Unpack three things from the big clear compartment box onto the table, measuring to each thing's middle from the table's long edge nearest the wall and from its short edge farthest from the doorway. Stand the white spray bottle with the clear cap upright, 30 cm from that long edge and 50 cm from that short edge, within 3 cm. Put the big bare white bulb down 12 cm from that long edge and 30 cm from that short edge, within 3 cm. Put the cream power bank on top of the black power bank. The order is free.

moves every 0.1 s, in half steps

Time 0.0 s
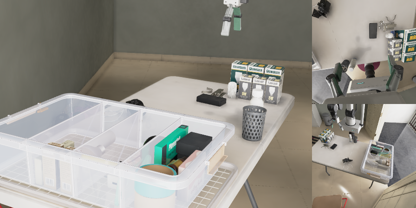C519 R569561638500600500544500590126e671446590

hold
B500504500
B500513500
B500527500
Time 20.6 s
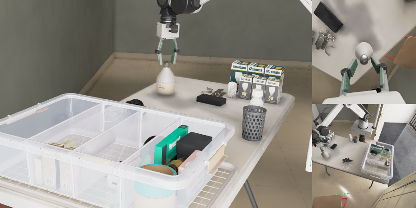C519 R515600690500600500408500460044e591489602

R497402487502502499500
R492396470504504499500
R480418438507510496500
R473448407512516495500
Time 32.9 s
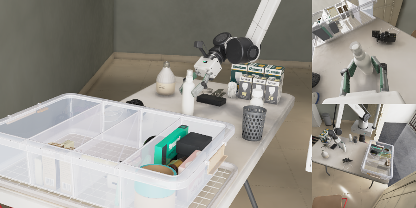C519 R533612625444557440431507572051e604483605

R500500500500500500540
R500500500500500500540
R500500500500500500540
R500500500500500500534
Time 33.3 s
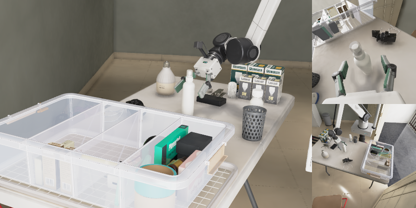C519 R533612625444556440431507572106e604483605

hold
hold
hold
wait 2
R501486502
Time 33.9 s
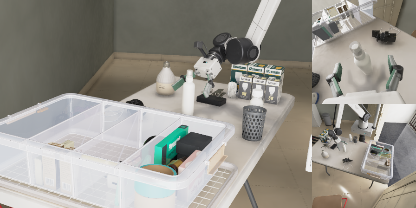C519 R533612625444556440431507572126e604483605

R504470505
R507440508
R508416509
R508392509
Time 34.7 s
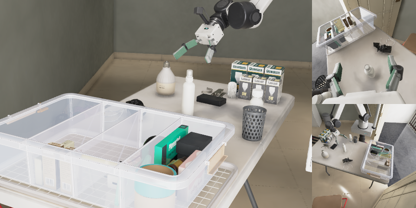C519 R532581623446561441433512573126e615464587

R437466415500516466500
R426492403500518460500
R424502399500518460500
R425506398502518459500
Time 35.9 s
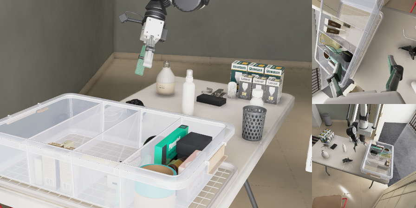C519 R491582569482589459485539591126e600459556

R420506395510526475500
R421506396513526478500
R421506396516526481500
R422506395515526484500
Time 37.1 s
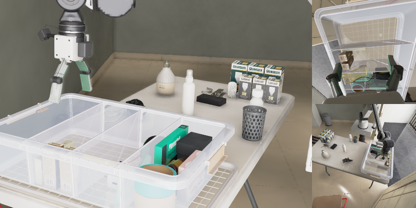C519 R449586513499600496540504592126e569478529

R450558430512514495500
R471562454
R485550476503504500500
R496528490
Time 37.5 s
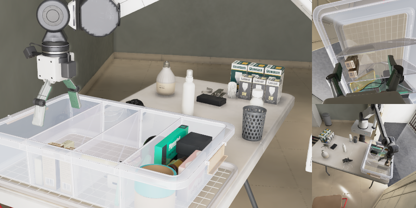C519 R444596505500600501545499590126e561489522

hold
R500502500
hold
hold
R500512500
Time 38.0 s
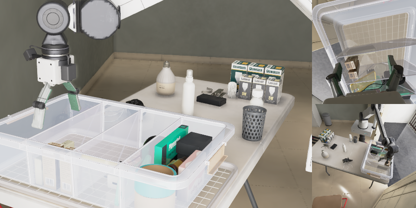C519 R444596505500600501545499589126e560489522

R500524500
R498546501
R498562501497498500500
R500572503
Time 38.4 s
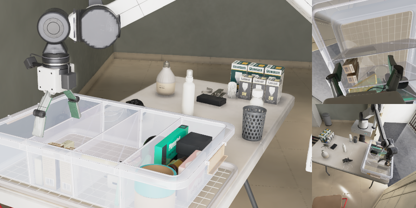C519 R444603505500600500544500590126e558492522

R500568503
R500554500
R500540500
R501528502
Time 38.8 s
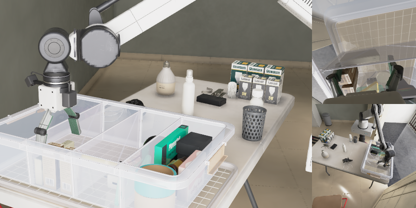C519 R443614506500600499544501590126e555497522

R502520506
R506512513
R511506519
R511500522
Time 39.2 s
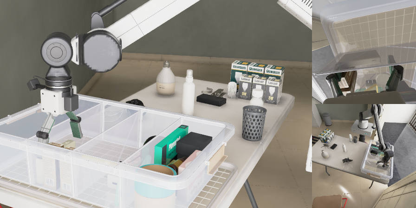C519 R444616507499600499544502590126e555497523

R507496518
R500490503
R495488488
R490490479
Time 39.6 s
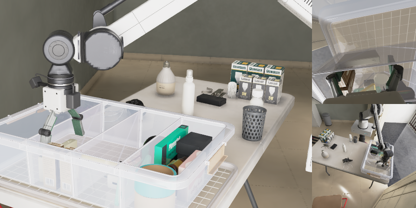C519 R445615508500600499544501590126e556496523

R489494478
hold
hold
hold
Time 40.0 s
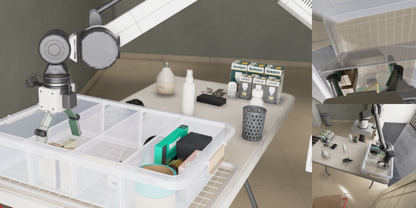C519 R444614506500600500544500590126e555497522

hold
R499504496
R498510494
R499516496
R500518497
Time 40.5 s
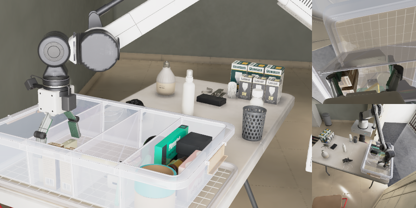C519 R443615505500600500544501590126e554498521

R502516499
R500516500
hold
R500506500502500499500
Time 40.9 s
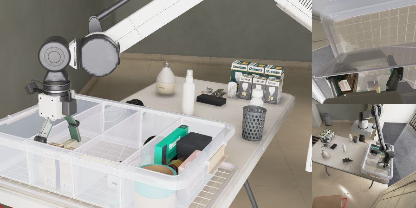C519 R443618505500600499544501590126e554499521

hold
R500500500
hold
R500500500500500500460
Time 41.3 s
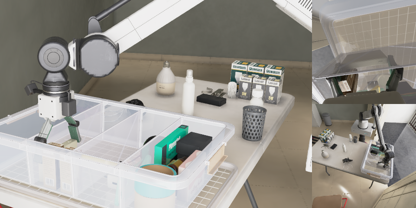C519 R443618505500600500544500590126e553500521

R500500500500500500460
R500500500500500500460
hold
hold
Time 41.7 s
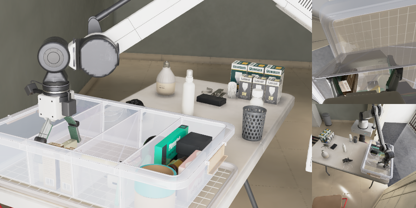C519 R443618505500600500544500590124e553500521

hold
hold
hold
R500488500
R500472500
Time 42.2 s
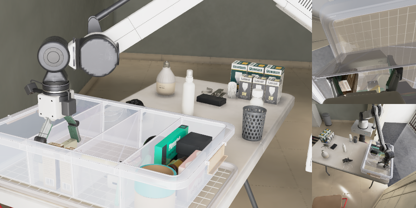C519 R443617505500600500544500590124e554500521

R500452500
R500434500
R501410502
R503392503
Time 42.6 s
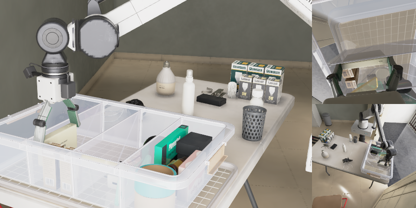C519 R443607505501600500544500590124e557494522

R507380505
R511376509
R523380520498496501500
R534392536498492501500
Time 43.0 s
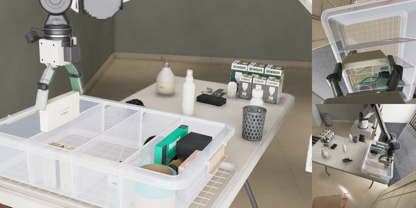C519 R445586507500600500543500590124e564484523

R551420562500486500500
R564450583500480500500
R571474597502476499500
R575484602500474500500
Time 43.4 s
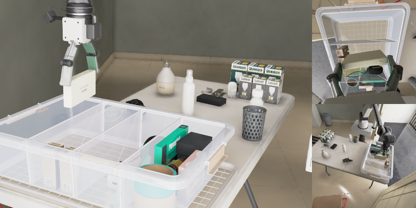C519 R455575520500600500533501594124e576473529

R576488603502472499500
R576488606502472499500
R575488605502474499500
R575488605502474499500
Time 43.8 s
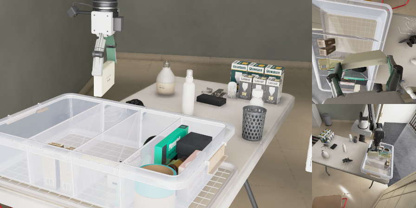C519 R471573541500600500514500599124e586464536

R576488603502474499500
R576488603502472499500
R575488605500472500500
R575488605500474500500
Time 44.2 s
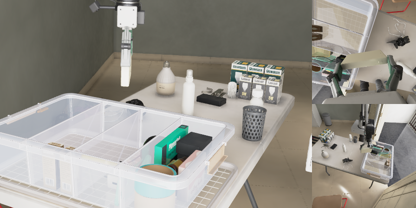C519 R484571560499600500497500600124e597459542

R575490605502474499500
R573490603502474499500
R573488603502474499500
R575488605502474499500
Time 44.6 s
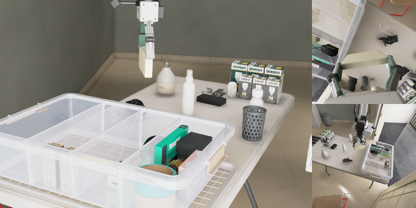C519 R497569578500600500481500598124e606455546

R575488605502472499500
R575490605502472499500
R575492605500474500500
R576496603500474500500
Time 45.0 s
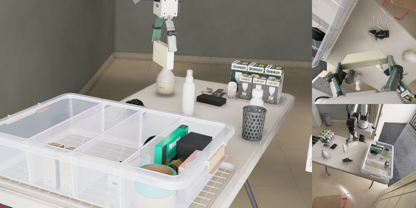C519 R511567597500600499464500593124e613452550

R576502603502474499500
R575506605502472499500
R575510605502474499500
R575514605502474499500
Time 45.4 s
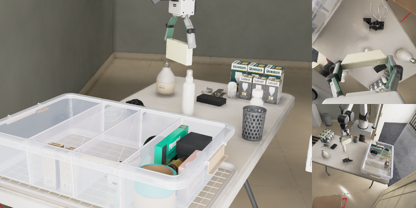C519 R524569616500600499449500586124e618452554

R573520603502474499500
R572524602502474499500
R571530600502474499500
R571536600500474500500
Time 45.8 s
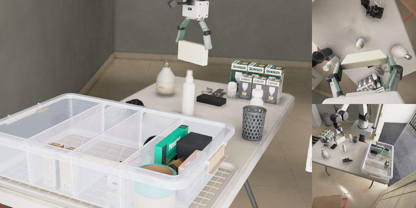C519 R537574634500600500436500576124e619453560

R569542599500474500500
R569544599502476499500
R570546596503476500500
R568548594503476500500
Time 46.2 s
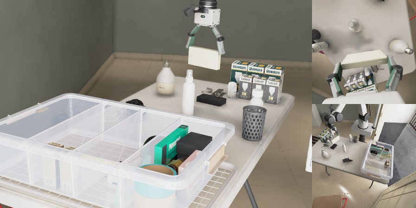C519 R549582652500600500424500565124e618456569

R563558588500478500500
R555570576502480499500
R540582555502486499500
R524584534502490499500
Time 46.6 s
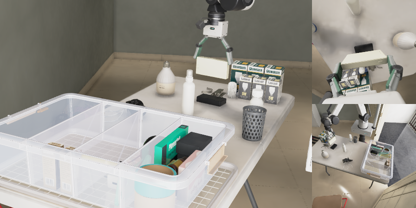C519 R558593664500600500418500557124e616461581

R512570516
R505550506
R503526500
hold
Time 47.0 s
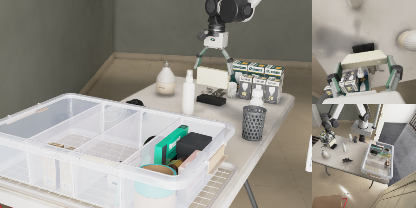C519 R560604666500600500417500555124e613465587

hold
hold
R500508500
R500520500500502500500
R500536500
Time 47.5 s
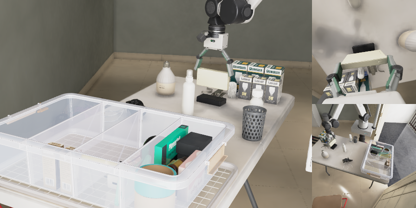C519 R560605666500600500417500555124e612466588

R500546500
R500544500498502501500
R500534500
R502524499
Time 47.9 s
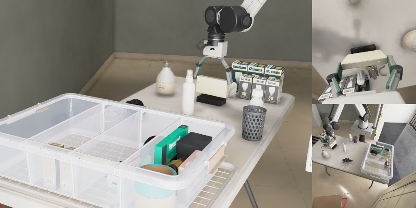C519 R560613666500600500417500556124e610470592

R502516499
R500510500
hold
hold
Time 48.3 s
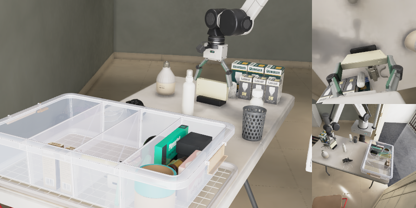C519 R560615666499600500418500557124e609471593

R500504500500500500510
hold
hold
hold
R500486500
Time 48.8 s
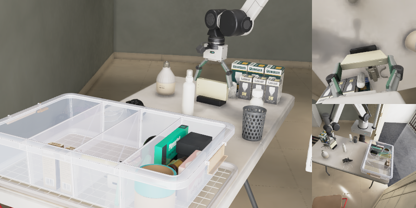C519 R560615666499600500418500557126e609471593

R500472500
R500452500
R500434500
R503410495
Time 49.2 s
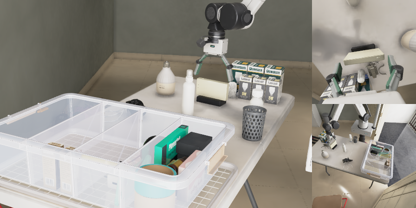C519 R560608666500600500418500557126e611467589

R509392487
R516388476
R521394469
R519418470
